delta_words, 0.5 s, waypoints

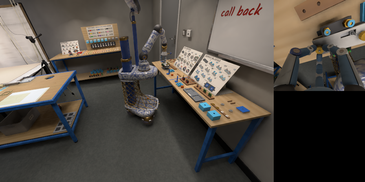R 357 582 1718, 0 100 0, -66 1 -75, 19, tips 0 -17 146, 16 9 146, -16 9 147. Base. Camera 1392, -5 53 85, 100 9 0

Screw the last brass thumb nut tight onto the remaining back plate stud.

R right 0 cw 35 close 15t500506497i492496496m508495496
